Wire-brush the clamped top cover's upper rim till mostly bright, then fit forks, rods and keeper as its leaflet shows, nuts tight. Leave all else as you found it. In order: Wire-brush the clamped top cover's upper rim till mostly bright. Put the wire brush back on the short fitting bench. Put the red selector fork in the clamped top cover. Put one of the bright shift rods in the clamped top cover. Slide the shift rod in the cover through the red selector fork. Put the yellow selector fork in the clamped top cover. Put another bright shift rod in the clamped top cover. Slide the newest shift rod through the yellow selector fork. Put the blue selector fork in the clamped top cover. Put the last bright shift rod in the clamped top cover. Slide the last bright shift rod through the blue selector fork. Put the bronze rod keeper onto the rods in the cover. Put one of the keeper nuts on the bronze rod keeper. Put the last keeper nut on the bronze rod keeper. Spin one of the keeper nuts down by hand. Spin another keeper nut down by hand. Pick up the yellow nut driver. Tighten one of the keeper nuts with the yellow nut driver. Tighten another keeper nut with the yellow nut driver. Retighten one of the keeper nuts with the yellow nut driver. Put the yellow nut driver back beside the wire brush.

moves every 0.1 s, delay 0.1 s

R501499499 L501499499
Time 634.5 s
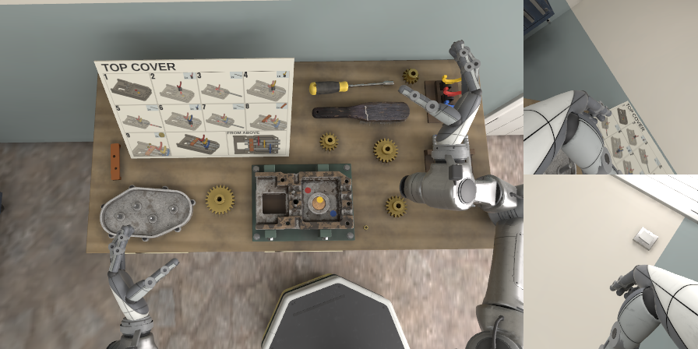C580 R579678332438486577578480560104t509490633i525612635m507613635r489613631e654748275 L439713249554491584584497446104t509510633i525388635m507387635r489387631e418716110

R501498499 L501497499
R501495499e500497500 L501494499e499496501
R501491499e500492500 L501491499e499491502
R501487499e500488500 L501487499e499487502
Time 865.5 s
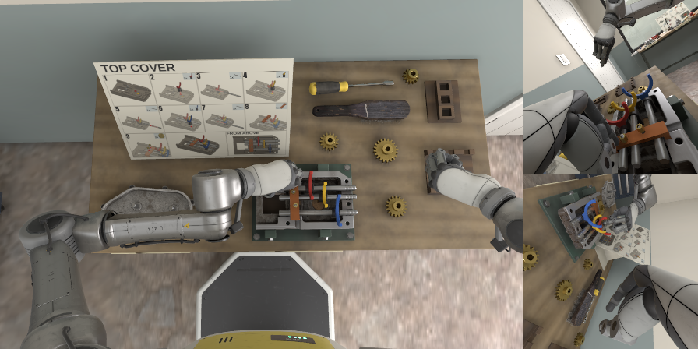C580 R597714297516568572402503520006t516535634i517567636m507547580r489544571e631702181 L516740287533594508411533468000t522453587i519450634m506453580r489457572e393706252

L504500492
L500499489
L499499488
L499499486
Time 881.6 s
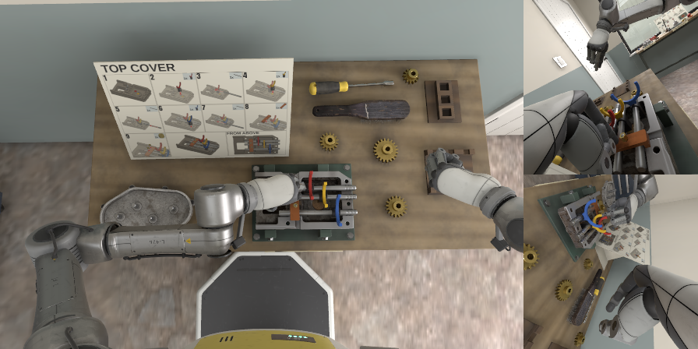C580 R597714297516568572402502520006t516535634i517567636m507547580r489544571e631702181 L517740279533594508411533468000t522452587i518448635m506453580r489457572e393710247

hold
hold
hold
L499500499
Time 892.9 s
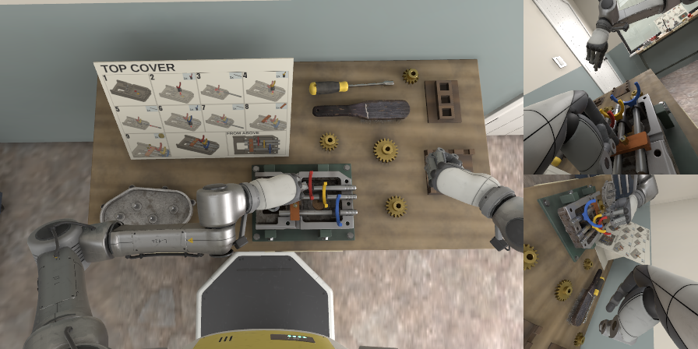C580 R597714298516568572402503520006t516535634i517567636m507547580r489544571e631702181 L519740280533594507411533468000t522453587i519449634m506453580r489457572e395711248

L498499487
L496499487
L496500487
L496500487i500503499
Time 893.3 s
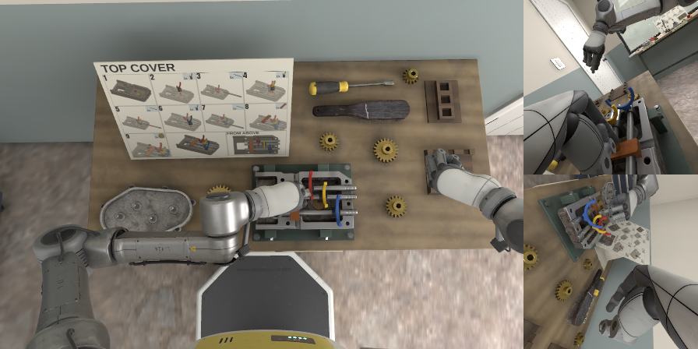C580 R597714297516568572402503520006t516535634i517567636m507547580r489544571e631702181 L519740275533594508411534468000t522452587i518445635m506453580r489457572e396713245

L492499490i500504499
L488499495
L490500503
L494499509i500499500
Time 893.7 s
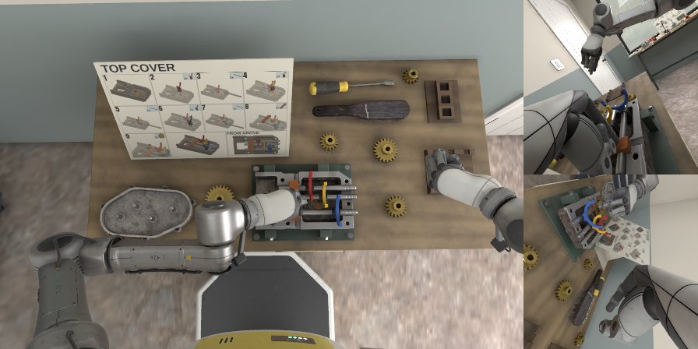C580 R597714297516568572402502520006t516535634i517567636m507547580r489544571e631702181 L517740271533594508411534468000t522452587i519449634m506453580r489457572e393713241

L500499511
L503499511
L503499512i500498501
L502499513
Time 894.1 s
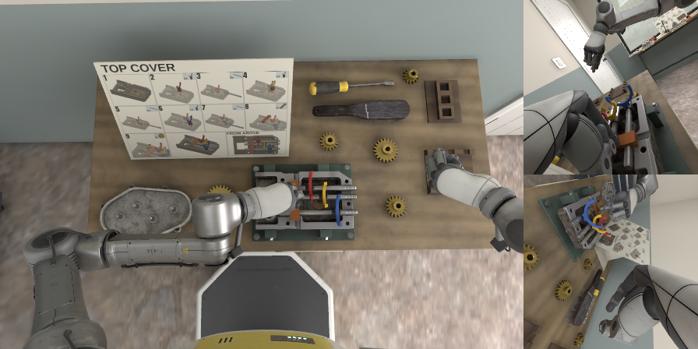C580 R596714297516568572402503520006t516535634i517567636m507547580r489544571e631702181 L516740275533594508411533468000t522453587i520454633m506453580r489457572e392711244

L502500509i499494502
L501500503i499495502
Li499497501
Li499498501
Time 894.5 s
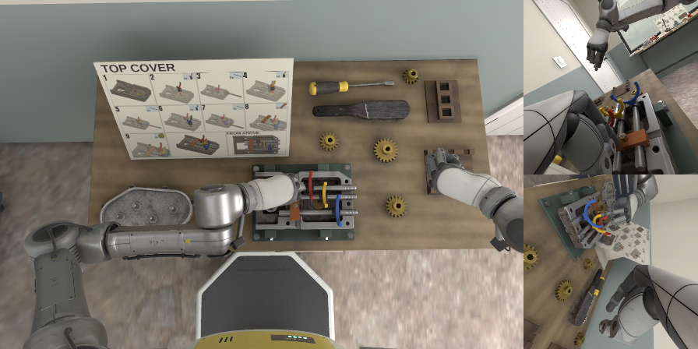C580 R597714298516568572402502520006t516535634i517567636m507547580r489544571e631702181 L517740279533594508411533468000t522453587i519451634m506453580r489457572e393710247

hold
hold
L504500499
L508499498
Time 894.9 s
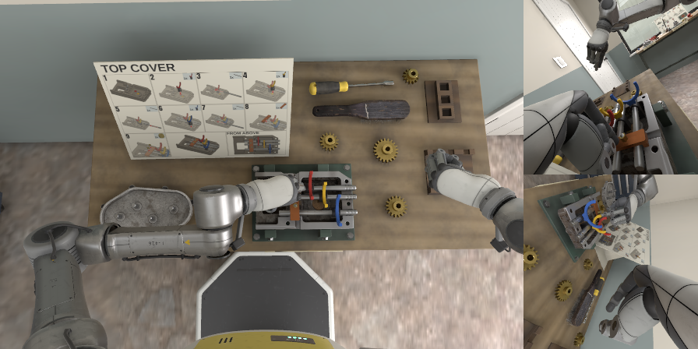C580 R597714297516568572402503520006t516535634i517567636m507547580r489544571e631702181 L516740279533594508411534468000t522452587i519449634m506453580r489457572e393710247

L506499495
L502499491
L499499488
L498499487i500501500
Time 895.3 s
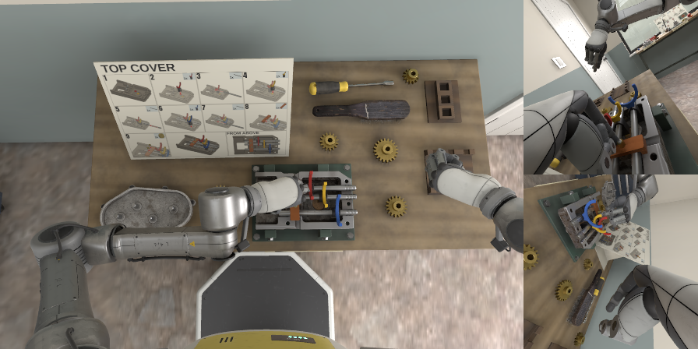C580 R597714297516568572402502520006t516535634i517567636m507547580r489544571e631702181 L519740278533594508411533468000t522452587i518448635m506453580r489457572e395712246

L499500486i500502499
L498500486
L494500490i501505498
L490499497
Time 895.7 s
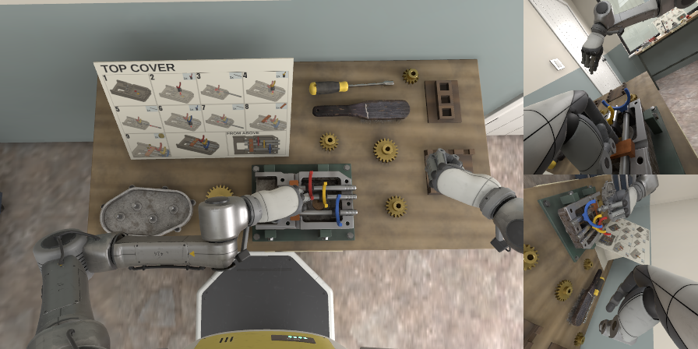C580 R597714297516568572402502520006t516535634i517567636m507547580r489544571e631702181 L519740272533594508411534468000t522452587i519449634m506453580r489457572e395714243

L492500503
L496499508
L499499510
L500499511i500498501
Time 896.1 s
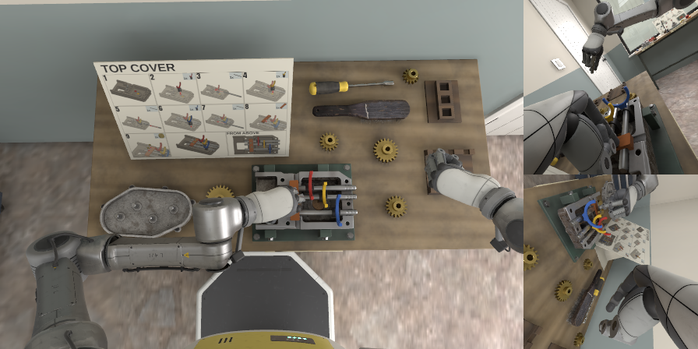C580 R596714297516568572402503520006t516535634i517567636m507547580r489544571e631702181 L516740273533594508411534468000t522453587i519452633m506453580r489457572e393713242

L500500513i499497501
L501500513
L506500509i498493503
L511499503i499494502
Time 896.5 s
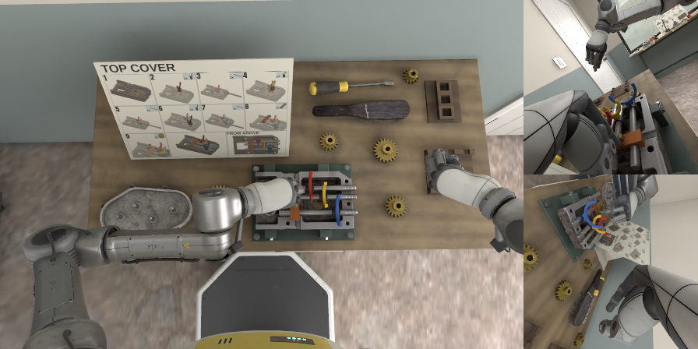C580 R596714297516568572402503520006t516535634i517567636m507547580r489544571e631702181 L516740278533594508411533468000t522453587i519452633m506453580r489457572e393710246

L509499495i500497501
L504499489i500499500
L498499487
L496499487
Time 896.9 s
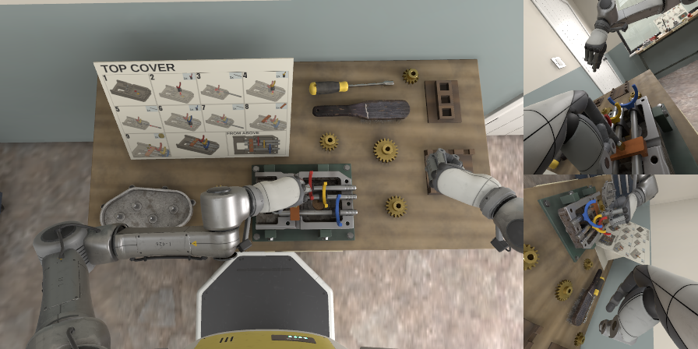C580 R597714297516568572402502520006t516535634i517567636m507547580r489544571e631702181 L520740278533594508411533468000t522452587i519449634m506453580r489457572e396712246

L496500487i499498501
L495500486
L491500490i499500500
L488499495i500501500
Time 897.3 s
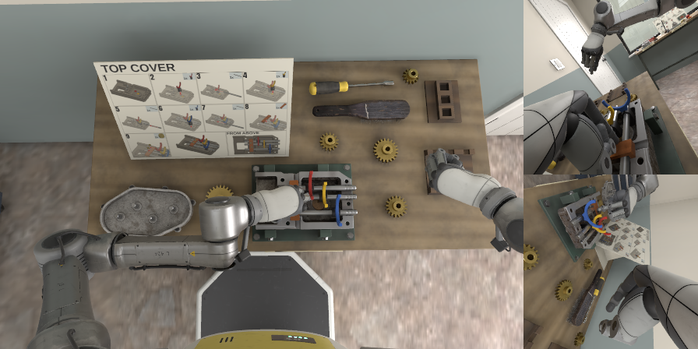C580 R597714297516568572402502520006t516535634i517567636m507547580r489544571e631702181 L519740273533594508411534468000t522452587i518448635m506453580r489457572e395714242

L490499503
L494499509
L499500511
L502500511
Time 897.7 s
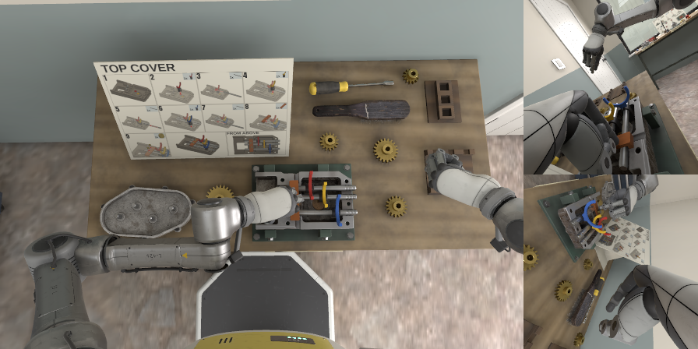C580 R596714297516568572402503520006t516535634i517567636m507547580r489544571e631702181 L515740273533594508411534468000t522452587i519449634m506453580r489457572e392712242

L503499512i500498501
L502499512i499495502
L501500508
Li499494502
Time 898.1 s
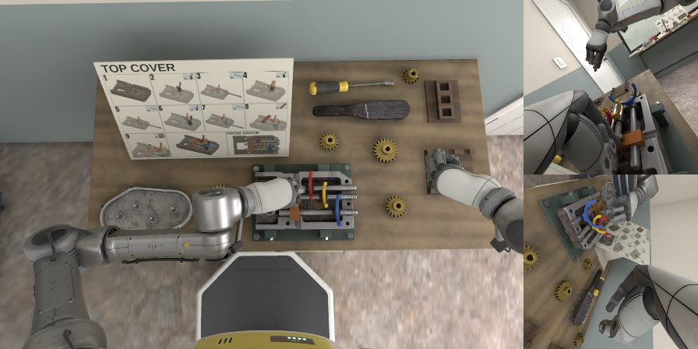C580 R596714297516568572402503520006t516535634i517567636m507547580r489544571e631702181 L516740278533594508411533469000t522452587i519451634m506453580r489457572e393710246

Li500498501
hold
L499499499i500501500
Li500501500
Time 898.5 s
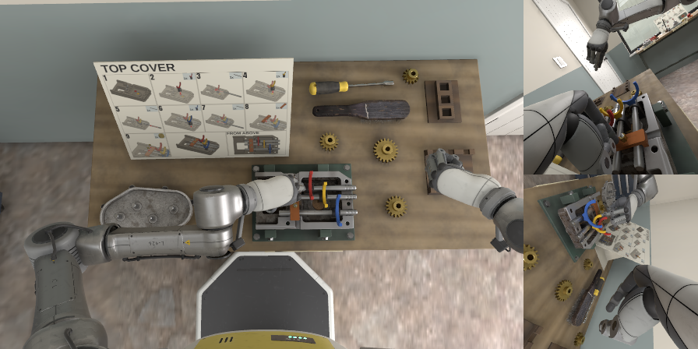C580 R597714297516568572402503520006t516535634i517567636m507547580r489544571e631702181 L516740279533594508411533468000t522452587i519447635m506453580r489457572e393710246

L503499500
L508499501
L510499498
L507499493
